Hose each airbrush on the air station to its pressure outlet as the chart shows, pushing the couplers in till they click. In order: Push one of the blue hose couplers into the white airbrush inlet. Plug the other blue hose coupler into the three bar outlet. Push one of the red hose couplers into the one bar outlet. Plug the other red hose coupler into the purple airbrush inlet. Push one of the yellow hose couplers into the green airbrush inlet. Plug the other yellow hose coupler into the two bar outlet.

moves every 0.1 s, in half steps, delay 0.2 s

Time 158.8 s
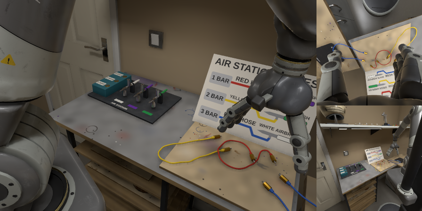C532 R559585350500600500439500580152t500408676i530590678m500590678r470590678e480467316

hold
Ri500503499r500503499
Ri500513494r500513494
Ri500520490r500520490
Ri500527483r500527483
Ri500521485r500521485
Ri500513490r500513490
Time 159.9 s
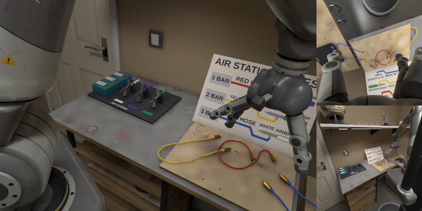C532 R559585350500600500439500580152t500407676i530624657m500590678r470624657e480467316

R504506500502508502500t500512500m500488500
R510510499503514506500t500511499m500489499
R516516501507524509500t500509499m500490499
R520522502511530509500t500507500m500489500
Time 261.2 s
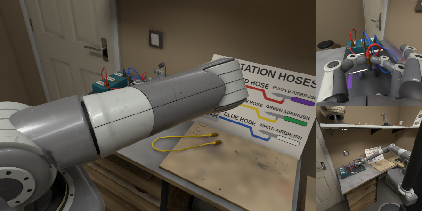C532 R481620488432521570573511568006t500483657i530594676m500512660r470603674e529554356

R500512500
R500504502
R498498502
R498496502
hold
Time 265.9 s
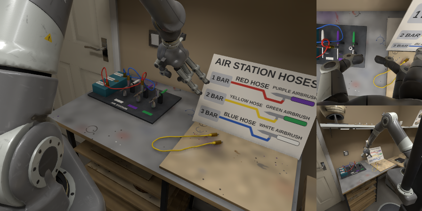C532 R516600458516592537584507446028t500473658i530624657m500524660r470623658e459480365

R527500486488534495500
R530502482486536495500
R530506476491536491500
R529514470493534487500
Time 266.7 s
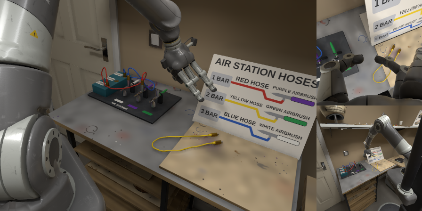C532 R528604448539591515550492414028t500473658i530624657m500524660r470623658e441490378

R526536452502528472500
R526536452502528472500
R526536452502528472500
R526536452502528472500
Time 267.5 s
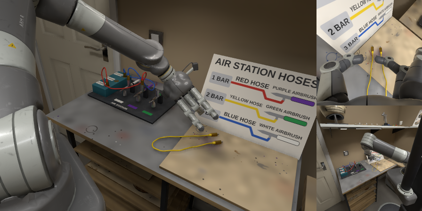C532 R540619426572569494505485401028t500473658i530624657m500524660r470623658e412525393

R507540487
R502530494498502498500
hold
R500504500
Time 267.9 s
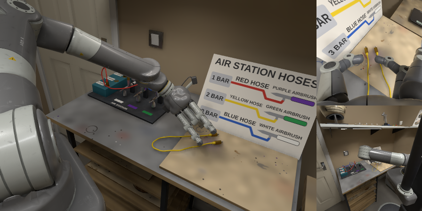C532 R543627422577562488496486401028t500473658i530624657m500524660r470623658e409538396

hold
hold
hold
R508506499500498500500
R518514499
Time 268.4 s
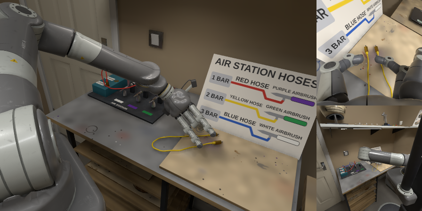C532 R543629422577562488496485401028t500473658i530624657m500524660r470623658e409539396

R532528499500494500500
R542538499500492500500
R542540497500492500500
R536536499502492500500
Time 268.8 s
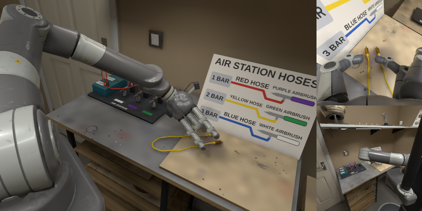C532 R548633422578562490499485401028t500473658i530624657m500524660r470623658e415542399

R524530500
R514524499
R506518498500498500500
R502510498
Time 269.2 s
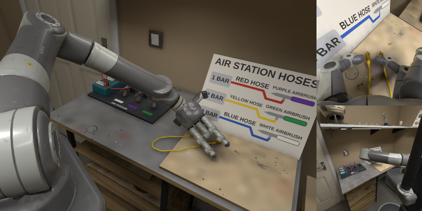C532 R555641422578562493503486401028t500473658i530624657m500524660r470623658e421546401

R500506498
hold
Rr500502498
hold
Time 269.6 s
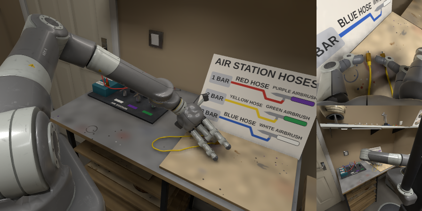C532 R555642422578562494503486401027t500474657i530624657m500524660r470623658e422546402

Rt500503501m500495500
Rt500504501
Rm500494499r500501499
Rt500504500m500494500
Rm500495500
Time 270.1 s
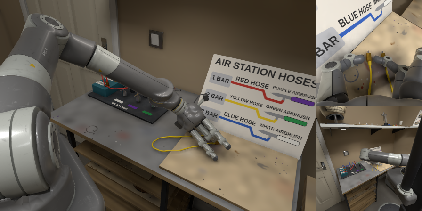C532 R555642422578562494504486401020t500476658i530624657m500520660r470623658e422546402

Rt500503500m500495500
Rt500504500m500495500
Rt500504500m500495500
Rt500504500m500495500
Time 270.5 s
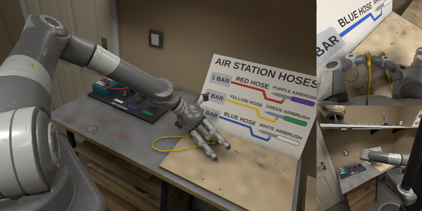C532 R555642422578562494503486401011t500479658i530624657m500514660r470623658e422546402

Rt500502498m500495497
Rt500509495i500495505m500485490r500498501
Rt500515491i500493506m500476483r500495504
Rt500517489i500493506m500474481r500491507
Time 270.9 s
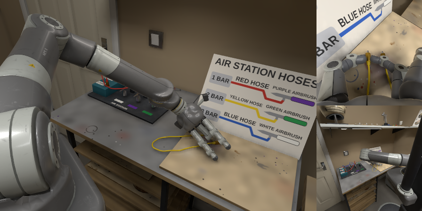C532 R555642422578562494503486401008t500481658i530623658m500511660r470622659e422546402

R500498500t500519489i500492506m500473481r500491507
R500492500i500492506r500491507
R500482502i500492506r500493505
R500474502i500492505m500472480r500496503
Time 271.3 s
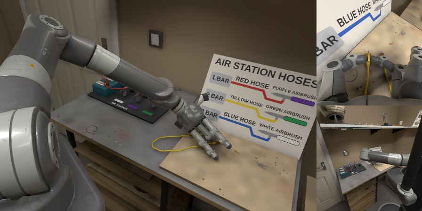C532 R555641422578562493503484401007t500481658i530614666m500512660r470613667e422545401

R500472500
R500476498t500515490i500495503m500476484r500500499
R500486500t500512493i500492505m500481489r500498501
Rt500509495i500492505m500486492r500497502
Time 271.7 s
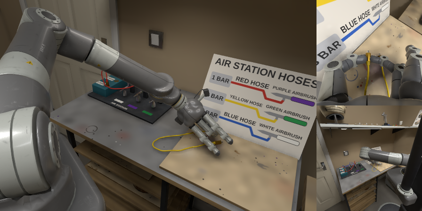C532 R555636422578562494503486401007t500481658i530605671m500512660r470607671e421541401

Ri500496502r500494503
Ri500501499r500497502
R502498500
R502486500502502504500i500499500r500499500
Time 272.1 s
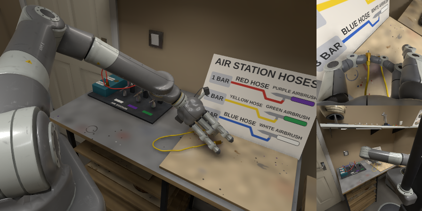C532 R555635422578562494503486401007t500481658i530599675m500512661r470602674e421541401

R500472498505502508500r500501499e523438492
R498454498511504515500t500510494m500484491r500501499
R492440499512508521500t500509495i500497501m500486492r500498501
R482434505514512527500t500511494m500483490
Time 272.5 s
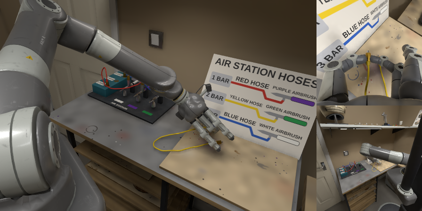C532 R555630422574567495502490401007t500481658i530598675m500512661r470603673e426529399

R469436509513514531500t500512492i500497501m500481488
R459440513513516531500t500514491m500478486r500498501
R453444514513520531500t500516490m500476484
R451446516511520531500t500517488m500473481
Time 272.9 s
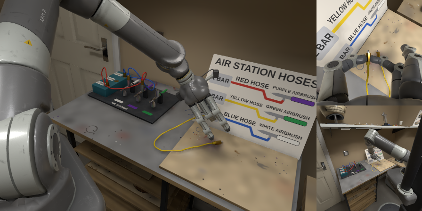C532 R548616424558581496493500400007t500481658i530595676m500511661r470600674e434506389

R451448516511518533500t500518488m500472480r500499500
R448452520513518533500
R446458526513516533500r500498500
R438470541511514535500r500497501
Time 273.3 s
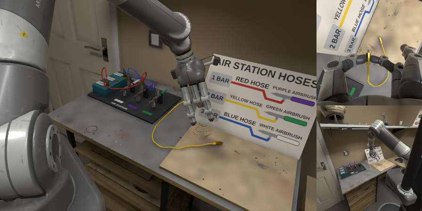C532 R537605427537593498478507403007t500481659i530594676m500511661r470598675e439493381

R435482553511512537500
R435490563513508537500
R432494567515506537500
R434496573515506537500
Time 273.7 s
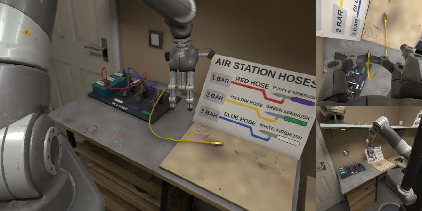C532 R523600438513599505467509406007t500481659i530594676m500511661r470596676e445490378

R439496579515506537500
R447498584515508537500
R455498587515508535500
R461502585515508535500
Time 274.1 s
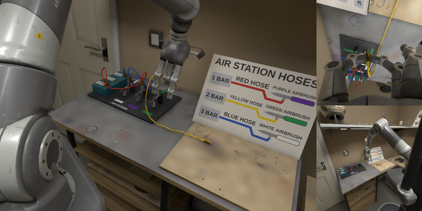C532 R509599455487598515460509409007t500481659i530594676m500511661r470596676e453493380

R467508580515508537500
R477522560513510537500
R485534539511510537500
R491544517507510537500
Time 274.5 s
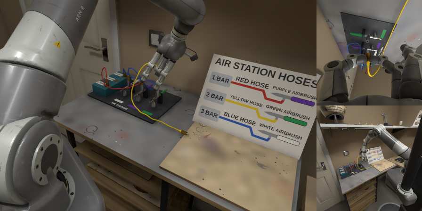C532 R501600472464590526452505413007t500481659i530594676m500511661r470596676e464503386

R498548506505508533500
R500540500504506524500
R500526500503504516500t500517489m500475483r500498501
R498512498503502508500i500499500m500476483
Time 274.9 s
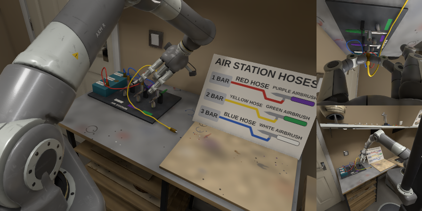C532 R500609475446578531446497416007t500481659i530594676m500511661r470596676e475513389

Rt500513491i500496501m500480487r500495502
Rt500510494i500496502m500486492r500495502
R500500500t500509494i500499501m500487492r500498501
Ri500501500r500501499
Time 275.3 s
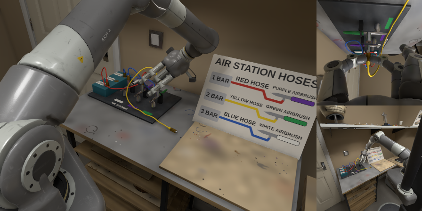C532 R500611474444576533446496416007t500481659i530591677m500511661r470591678e477514389

hold
Ri500502499r500503499
hold
hold
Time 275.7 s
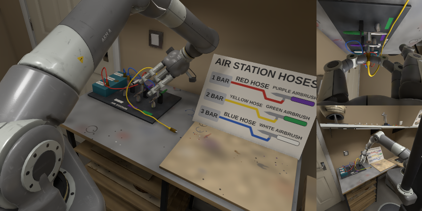C532 R500611475444576533446496416007t500481658i530593677m500511661r470594677e477514389

hold
hold
R500502498
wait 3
R500502500503500506500
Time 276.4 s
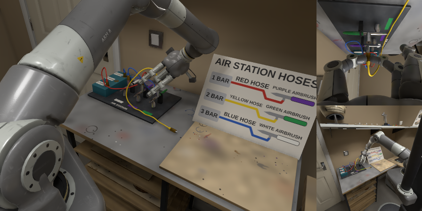C532 R500611474444576533446496416007t500481658i530593677m500511661r470594677e477514389

R498506500509500515500
R500514498514500523500t500510494i500501499m500485491
R500516498518500528500
R502516498516500527500
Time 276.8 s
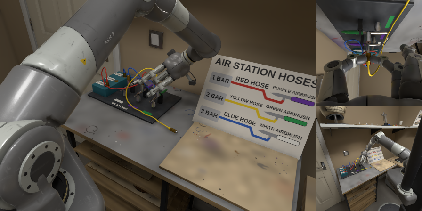C532 R499613474436568537446496416007t500481658i530593677m500511661r470594677e482517388

R500514498512500521500t500512492i500501500m500482489
R500512498507500513500t500509494i500499501m500486492r500499500
R500510498i500499501
R498512498
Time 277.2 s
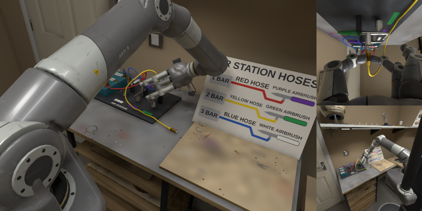C532 R499615474427554542447495415007t500481658i530595676m500511661r470594677e490524387

R500512500r500501500
R502512500
R502512498
R502510498
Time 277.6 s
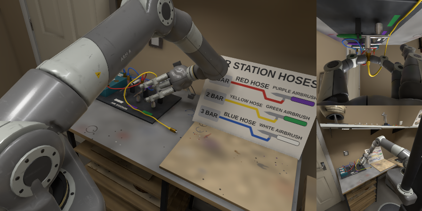C532 R499618474427553542447495415007t500481658i530594677m500511661r470594677e491526388

R500506498
Ri500501500
R500500498
Rt500511493m500484489
